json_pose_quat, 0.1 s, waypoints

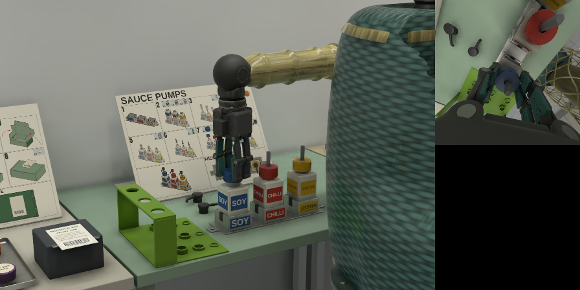R 536 96 142, 0 -1 -100, -97 -25 0, 42. Camera -858 918 660, 84 -47 -27, -49 -87 -1
{"arm": {"position": [0.536, 0.096, 0.142], "rotation": [0.004, 0.790, -0.613, 0.003], "gripper": 0.042}}

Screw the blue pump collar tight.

{"arm": {"position": [0.537, 0.097, 0.141], "rotation": [-0.001, 0.635, -0.773, 0.004], "gripper": 0.039}}
